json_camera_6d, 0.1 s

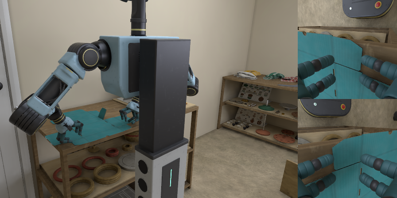R -135 145 1389, -39 92 -7, -63 -33 -70, 39, tips 19 -27 112, 19 28 112, -19 28 112, -19 -27 112. L -381 202 1175, 35 74 57, -66 63 -41, 39, tips 19 28 112, 19 -27 112, -19 -27 112, -19 28 112. Base. Camera 565, 2 -96 -28
{"right": {"position": [-0.135, 0.145, 1.389], "rotation": [0.665, 0.229, -0.711, -0.635, -0.329, -0.699], "gripper": 0.039, "thumb": [0.019, -0.027, 0.112], "index": [0.019, 0.028, 0.112], "middle": [-0.019, 0.028, 0.112], "ring": [-0.019, -0.027, 0.112]}, "left": {"position": [-0.381, 0.202, 1.175], "rotation": [0.669, 0.230, -0.707, -0.655, 0.632, -0.414], "gripper": 0.039, "thumb": [0.019, 0.028, 0.112], "index": [0.019, -0.027, 0.112], "middle": [-0.019, -0.027, 0.112], "ring": [-0.019, 0.028, 0.112]}, "base": [0.000, 0.000, 0.000]}

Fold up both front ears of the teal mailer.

{"right": {"position": [-0.134, 0.162, 1.391], "rotation": [0.665, 0.227, -0.711, -0.636, -0.327, -0.699], "gripper": 0.039, "thumb": [0.019, -0.028, 0.111], "index": [0.019, 0.028, 0.112], "middle": [-0.019, 0.028, 0.112], "ring": [-0.019, -0.027, 0.111]}, "left": {"position": [-0.379, 0.219, 1.179], "rotation": [0.668, 0.228, -0.708, -0.656, 0.630, -0.416], "gripper": 0.039, "thumb": [0.019, 0.028, 0.112], "index": [0.019, -0.028, 0.112], "middle": [-0.019, -0.028, 0.112], "ring": [-0.019, 0.029, 0.112]}, "base": [0.000, 0.000, 0.000]}
